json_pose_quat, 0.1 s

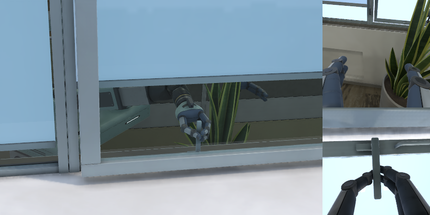R 721 -275 1074, 74 -64 -21, 66 76 -1, 0, tips 0 -6 146, 12 6 147, -12 6 147. L 549 470 902, 74 -64 -23, -65 -76 3, 126, tips 0 75 145, 12 -74 147, -12 -74 147. Camera 1417 -1555 1808, -50 76 -41, 83 56 3
{"right": {"position": [0.721, -0.275, 1.074], "rotation": [0.588, 0.270, 0.729, -0.223], "gripper": 0.000, "thumb": [0.000, -0.006, 0.146], "index": [0.012, 0.006, 0.147], "middle": [-0.012, 0.006, 0.147]}, "left": {"position": [0.549, 0.470, 0.902], "rotation": [0.225, 0.740, -0.263, 0.576], "gripper": 0.126, "thumb": [0.000, 0.075, 0.145], "index": [0.012, -0.074, 0.147], "middle": [-0.012, -0.074, 0.147]}}

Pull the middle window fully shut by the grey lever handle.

{"right": {"position": [0.720, -0.275, 1.074], "thumb": [0.000, 0.014, 0.133], "index": [0.012, -0.009, 0.138], "middle": [-0.012, -0.009, 0.138]}}
